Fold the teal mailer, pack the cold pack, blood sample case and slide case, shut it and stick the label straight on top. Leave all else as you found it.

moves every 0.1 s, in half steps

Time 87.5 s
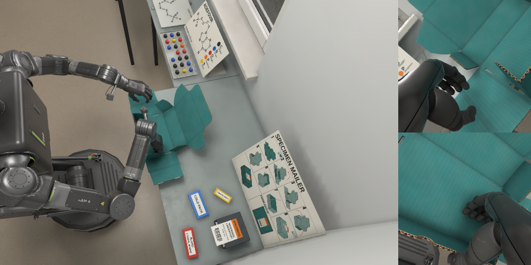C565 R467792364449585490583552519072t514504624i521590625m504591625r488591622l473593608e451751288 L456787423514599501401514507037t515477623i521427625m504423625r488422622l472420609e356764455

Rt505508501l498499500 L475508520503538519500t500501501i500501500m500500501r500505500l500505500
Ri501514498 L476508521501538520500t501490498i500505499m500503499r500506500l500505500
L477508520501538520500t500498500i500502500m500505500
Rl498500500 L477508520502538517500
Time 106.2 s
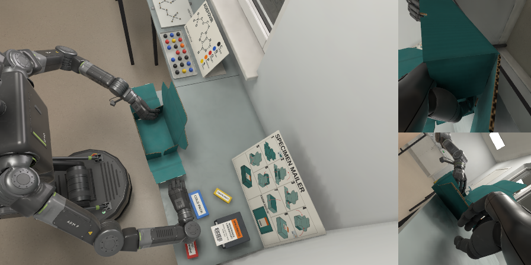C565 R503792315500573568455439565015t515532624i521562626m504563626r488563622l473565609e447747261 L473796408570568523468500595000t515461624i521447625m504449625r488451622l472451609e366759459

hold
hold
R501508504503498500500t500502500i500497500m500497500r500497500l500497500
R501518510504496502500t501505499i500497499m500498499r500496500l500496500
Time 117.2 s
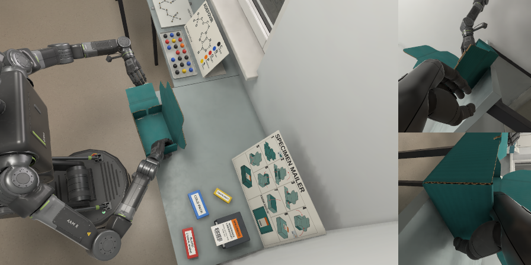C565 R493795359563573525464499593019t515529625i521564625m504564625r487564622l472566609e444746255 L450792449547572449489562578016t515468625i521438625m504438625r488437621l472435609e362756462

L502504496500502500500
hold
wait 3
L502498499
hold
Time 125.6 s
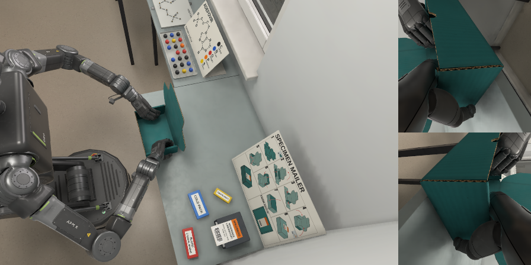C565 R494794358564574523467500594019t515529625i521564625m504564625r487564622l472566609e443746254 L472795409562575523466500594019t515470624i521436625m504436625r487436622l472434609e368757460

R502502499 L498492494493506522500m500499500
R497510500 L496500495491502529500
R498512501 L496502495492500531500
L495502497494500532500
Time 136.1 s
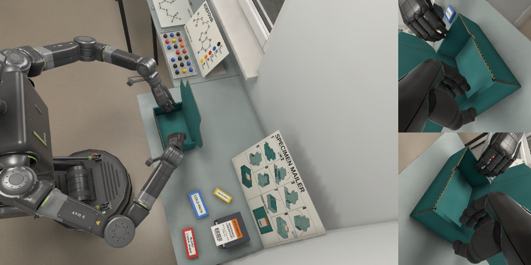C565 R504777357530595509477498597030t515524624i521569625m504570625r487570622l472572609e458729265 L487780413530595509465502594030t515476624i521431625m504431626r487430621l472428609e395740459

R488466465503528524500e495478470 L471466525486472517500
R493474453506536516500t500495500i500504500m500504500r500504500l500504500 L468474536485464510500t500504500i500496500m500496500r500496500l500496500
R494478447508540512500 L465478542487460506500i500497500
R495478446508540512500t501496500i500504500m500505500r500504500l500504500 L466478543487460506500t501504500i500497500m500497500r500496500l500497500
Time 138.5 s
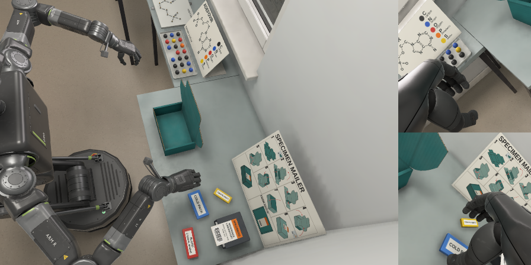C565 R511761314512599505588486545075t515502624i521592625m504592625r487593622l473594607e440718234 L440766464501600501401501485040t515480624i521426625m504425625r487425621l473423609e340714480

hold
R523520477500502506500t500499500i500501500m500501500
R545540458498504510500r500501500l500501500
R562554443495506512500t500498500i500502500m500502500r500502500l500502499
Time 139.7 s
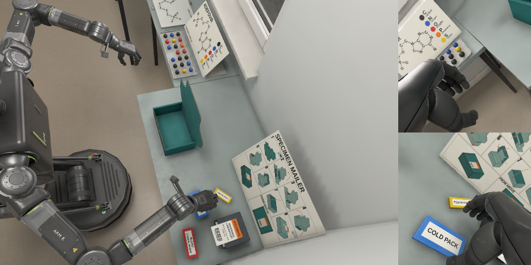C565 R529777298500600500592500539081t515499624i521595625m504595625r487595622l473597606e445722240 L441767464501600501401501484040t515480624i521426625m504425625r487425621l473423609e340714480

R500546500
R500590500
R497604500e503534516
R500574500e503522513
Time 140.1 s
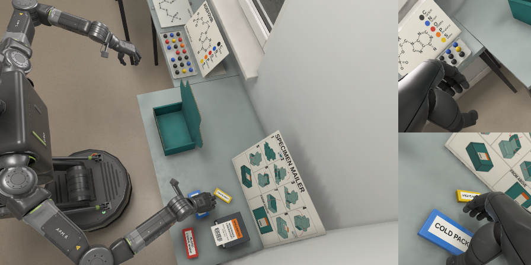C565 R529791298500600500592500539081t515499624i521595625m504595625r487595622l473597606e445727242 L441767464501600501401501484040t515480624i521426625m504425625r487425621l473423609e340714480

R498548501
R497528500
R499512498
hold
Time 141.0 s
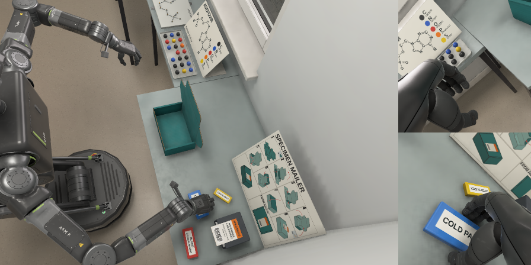C565 R529798298500600500592500539063t515508624i521586625m504587625r487588622l473593608e445729244 L441767464501600501401501484040t515480624i521426625m504425625r487425621l473423609e340714480

Rt500502500i500499500m500497500l500490502
Rt501506500i500497500m500499500r500493500l500490501
Rt501513499i500494500m500498500
Rt501521497i500488499m500494499
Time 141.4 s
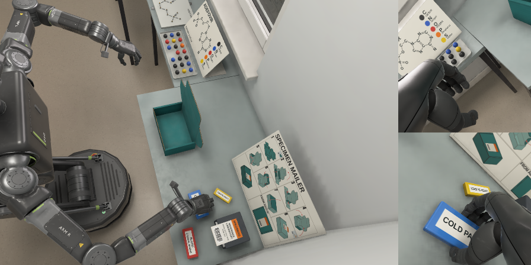C565 R529798298500600500592500539055t515513624i521583625m504584625r487582622l473582609e445729244 L441767464501600501401501484040t515480624i521426625m504425625r487425621l473423609e340714480

Rt501519497r501497499
R499492498t501520497i499487499m500494499r501496499l500497500
R499480498t500520497
R500450500
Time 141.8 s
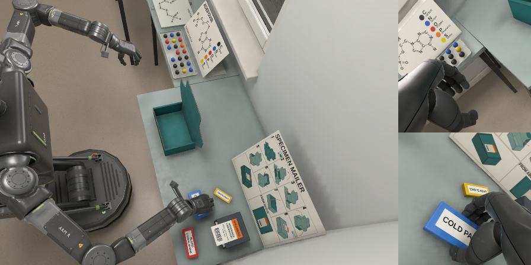C565 R529796298500600500592500539053t516514624i521582625m504582625r487581621l473579609e445729243 L441767464501600501401501484040t515480624i521426625m504425625r487425621l473423609e340714480

R500414500i500488499
R500384500
R497376500
R497400500
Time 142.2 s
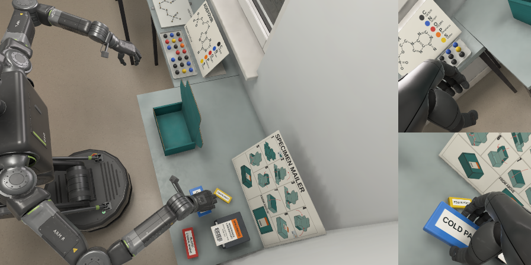C565 R529778298500600500592499539053t516514624i521582625m504582625r487581621l473579609e444722240 L441767464501600501401501484040t515480624i521426625m504425625r487425621l473423609e340714480

R497446500
hold
R500498500
hold
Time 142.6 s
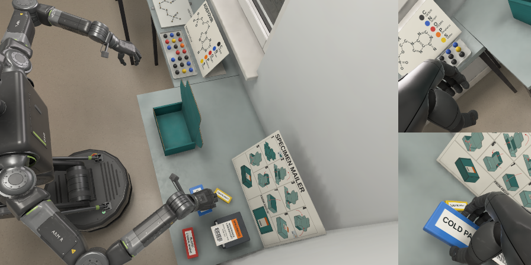C565 R529771298500600500592500539053t516514624i521582625m504582625r487581621l473579609e445720239 L441767464501600501401501484040t515480624i521426625m504425625r487425621l473423609e340714480

hold
hold
R476494539500504500500
R451492580e511500512
R433490609500506500500e517502520
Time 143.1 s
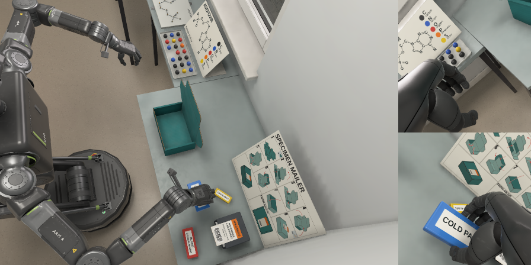C565 R525771305500600501593500538053t516514624i521582625m504582625r487581621l473579609e445721240 L441767464501600501401501484040t515480624i521426625m504425625r487425621l473423609e340714480

R432488607500506500500
R432490607500506500500
R436490603500504500500
R441492609500504500500
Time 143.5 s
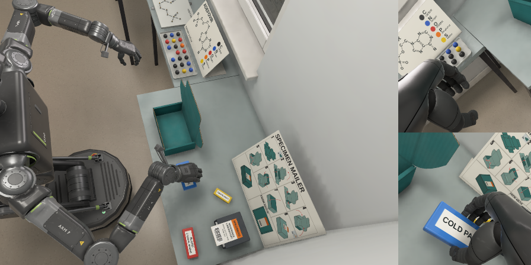C565 R512769326500600500594499534053t516514624i521582625m504582625r487581621l473579609e450723247 L441767464501600501401501484040t515480624i521426625m504425625r487425621l473423609e340714480

R451494611500504500500
R464498617e543514589
R472500617501502502500
R478500620
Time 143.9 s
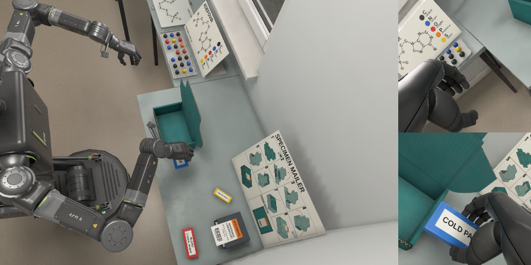C565 R504769349500600501595500532053t516514624i521582625m504582625r487581621l473579609e458726264 L441767464501600501401501484040t515480624i521426625m504425625r487425621l473423609e340714480

R476502619
R476504619500500500500
R479510616e516508613
R480520611e508506610
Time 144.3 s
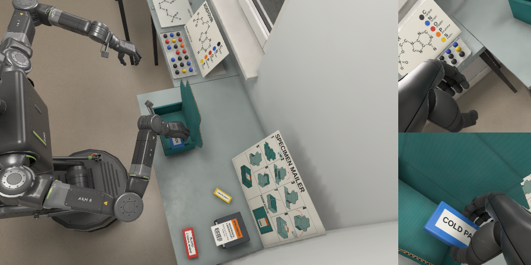C565 R499770372499600500595501531053t516514624i521582625m504582625r487581621l473579609e463729286 L441767464501600501401501484040t515480624i521426625m504425625r487425621l473423609e340714480

R482522601e500508598
R486516563
R493504525
R499498498502502499500
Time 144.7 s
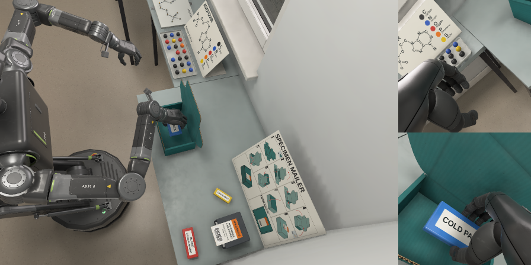C565 R497774386499600500595501532053t516514624i521582625m504582625r488581621l473579609e462730299 L441767464501600501401501484040t515480624i521426625m504425625r487425621l473423609e340714480

hold
hold
R500544503
R500590506t499520497m501495500r500497500
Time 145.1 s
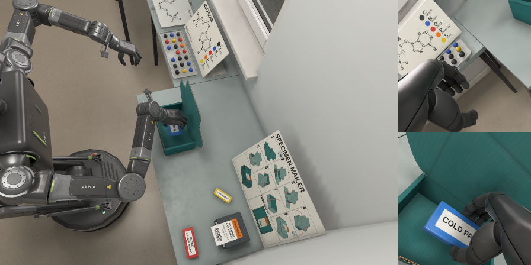C565 R497774386500600501595500531053t516514624i521582625m504582625r487581621l473579609e462732299 L441767464501600501401501484040t515480624i521426625m504425625r487425621l473423609e340714480

R497612505
R498592504e482536513
R498560501
R499536498
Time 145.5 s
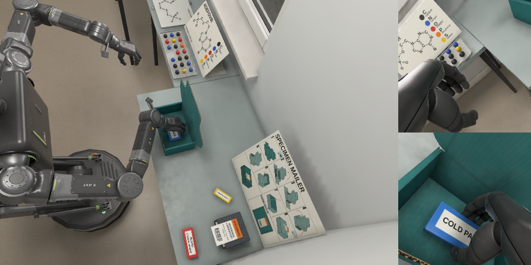C565 R497795388500600500595500531053t515514624i521582625m504582625r487582622l473579609e458740301 L441767464501600501401501484040t515480624i521426625m504425625r487425621l473423609e340714480

R499514498
R499504498
hold
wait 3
R499496496t501520497m500495499r500497500
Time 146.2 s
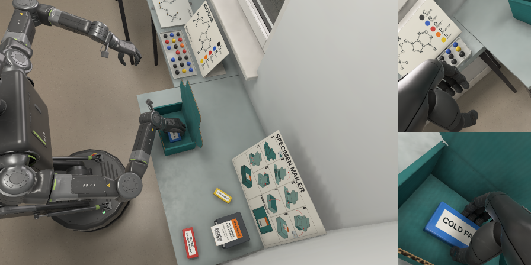C565 R497797388500600501595500531053t514514624i521582625m504582625r487582622l473579609e458741302 L441767464501600501401501484040t515480624i521426625m504425625r487425621l473423609e340714480

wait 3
Rt501516498i500491499m500496499r500498500
Rt500505500i500497500m500499500r500499500
Rt500499500i500501500m500501500r500501500l500501500
Rt500499500r500502500l500502500
Rt500499500i500502500m500502500r500502500l500503500
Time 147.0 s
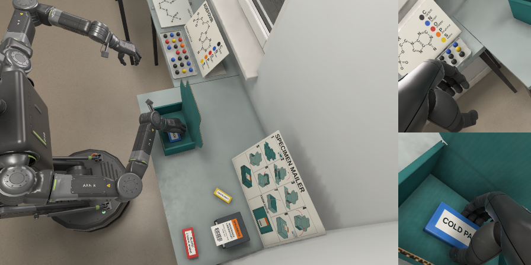C565 R497797388500600501595500531056t515512624i521583625m504583625r487583622l473580609e458741301 L441767464501600501401501484040t515480624i521426625m504425625r487425621l473423609e340714480

Rt500498500i500503500m500503500r500503500l500503500
Rt500493500i500506500m500506500r500506500l500507500
Rt500491500i500507500m500507500r500507500l500509499
Rt500494500i500504500m500504500l500507499
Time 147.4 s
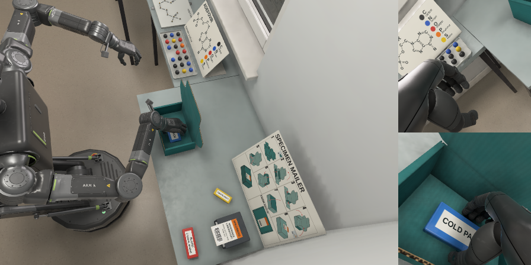C565 R497797388500600501595500531070t515504624i521590626m504590625r487590622l473589609e458741301 L441767464501600501401501484040t515480624i521426625m504425625r487425621l473423609e340714480

Rl500504499
R500492497
R499452490l500501500
R498408483
R499380474e526446472
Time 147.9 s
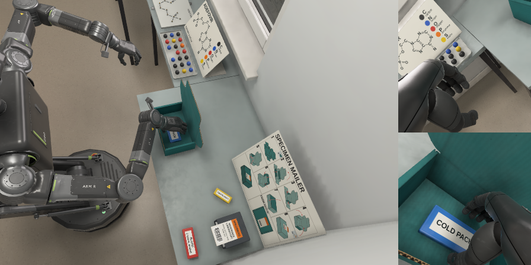C565 R497789386500600501595500531072t515503624i521590626m504590625r487591622l473592608e459738299 L441767464501600501401501484040t515480624i521426625m504425625r487425621l473423609e340714480

R500382463
R506410434
R514444406
R519470385
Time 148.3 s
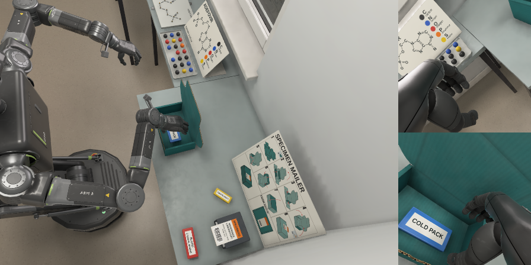C565 R498771375500600501595499531072t515503624i521590626m504590625r487591622l473592608e463730288 L441767464501600501401501484040t515480624i521426625m504425625r487425621l473423609e340714480

R521480378e488482391
R520486377e480480392
R521492378e473482396
R523496377498502501500e466484400
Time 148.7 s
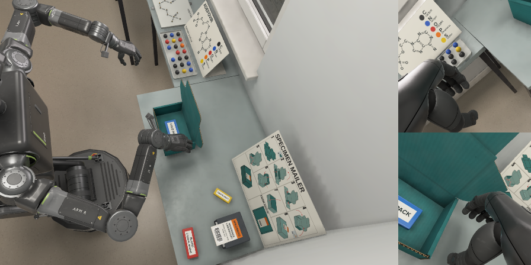C565 R503768351500600501595500531072t515503624i521590626m504590625r487591622l473592608e459726266 L441767464501600501401501484040t515480624i521426625m504425625r487425621l473423609e340714480

R524498378e460482405
R524498375500504500500
R521500375t500501500r501499500
R521500375500504500500
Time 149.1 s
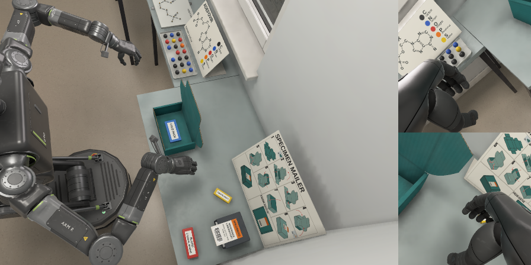C565 R507768327500600501596500529072t515503624i521590626m504590625r487591622l473592608e450723248 L441767464501600501401501484040t515480624i521426625m504425625r487425621l473423609e340714480

R521500378
R523500377
R523500377500502500500
R521500378500504500500i500499500m500499500
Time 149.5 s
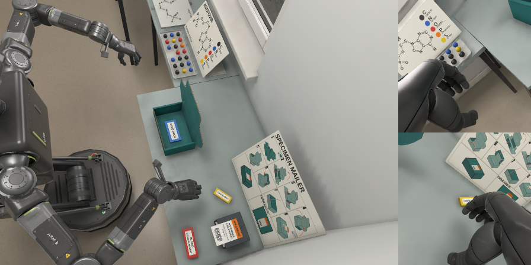C565 R512769303500600500596500528071t515504624i521590626m504590625r488590622l473592608e440719234 L441767464501600501401501484040t515480624i521426625m504425625r487425621l473423609e340714480

R523500377500504500500
R521500378
R521502378500504500500t500501500 L500498500
R521510384
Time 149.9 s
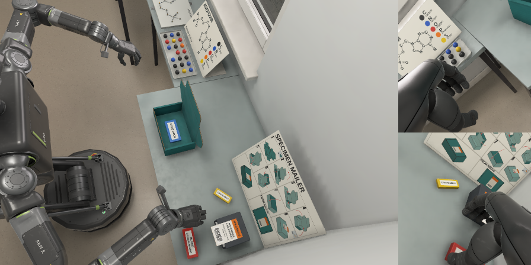C565 R516769280500600501597500526070t515504624i521590626m504590625r488590622l473592608e430714226 L440767464501600501401501484040t515480624i521426625m504425625r487425621l473423609e340714480

R519522391
R518536405
R516544417500502500500e489496494
R509532447
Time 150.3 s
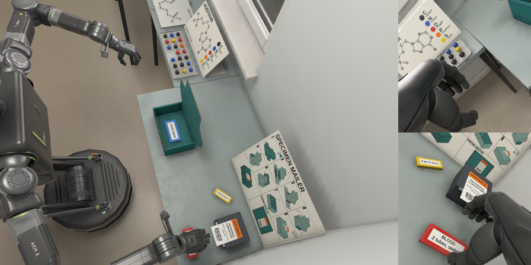C565 R520776260500600501597500525070t515505624i521590626m504590625r488590622l473592608e426713223 L441767464501600501401501484040t515480624i521426625m504425625r487425621l473423609e340714480

R504512478
hold
hold
hold
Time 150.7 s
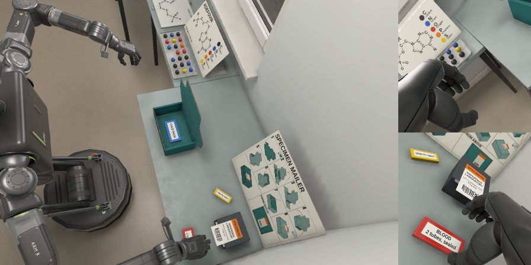C565 R521777257500600501597500524070t515505624i521590626m504590625r488590622l473592608e426713223 L441767464501600501401501484040t515480624i521426625m504425625r487425621l473423609e340714480

hold
R500498503
R500498506
hold
hold
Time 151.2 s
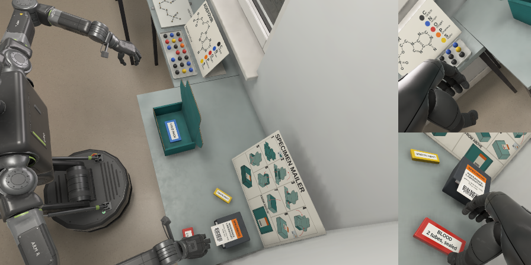C565 R521777258500600501597500524070t515505624i521590626m504590625r488590622l473592608e426713223 L441767464501600501401501484040t515480624i521426625m504425625r487425621l473423609e340714480

hold
R498546501
R498590501
R497604500
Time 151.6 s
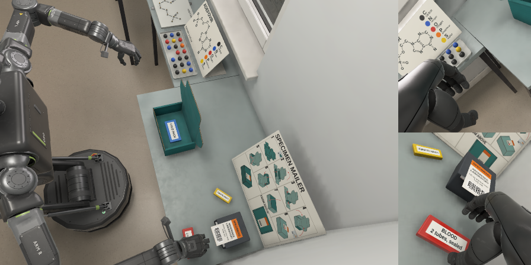C565 R521786258500600501597500524070t515505624i521590626m504590625r488590622l473592608e428715224 L440767464501600501401501484040t515480624i521426625m504425625r487425621l473423609e340714480

R500576500
R498548501499502498500
R498528501
hold
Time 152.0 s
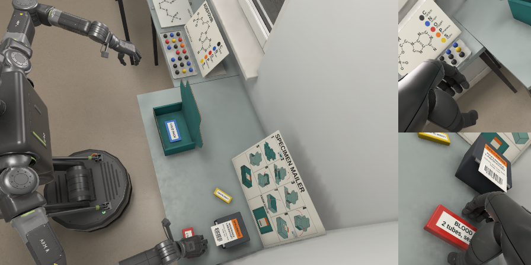C565 R521797258500600500597500523070t515505624i521590626m504590625r488590622l473592608e429720226 L441767464501600501401501484040t515480624i521426625m504425625r487425621l473423609e340714480

R500502500500500500500
hold
hold
hold
Rt500506500i500495500m500494500r500495500l500494501
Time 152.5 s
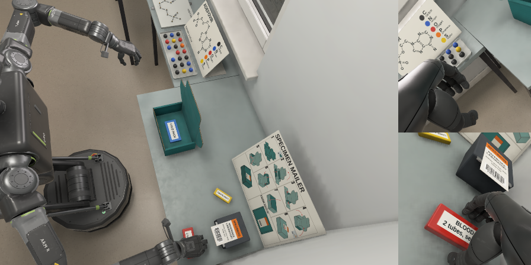C565 R521798258500600500597500523070t515505624i521590626m504590625r488590622l473592608e430720226 L441767464501600501401501484040t515480624i521426625m504425625r487425621l473423609e340714480

Rt500511500i500489500m500489500r500490500l500489501
Rt500512500i500489500m500488500r500489500l500489500
Rt500511500i500489500m500488500r500488500
Rt500502500i500499500m500499500r500493500l499497499
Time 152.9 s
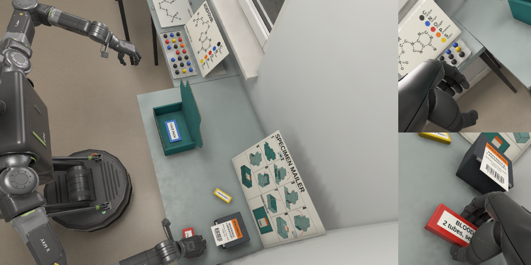C565 R521798258500600500597500523045t515517624i521577626m504577626r488578622l473579609e430720226 L441767464501600501401501484040t515480624i521426625m504425625r487425621l473423609e340714480

Rt501507499i500496499m500498499r500494500l499496500
Rt501515497i499493498m500497498
Rt501519496i499490498m500495498r500497499
R497492500r500496499
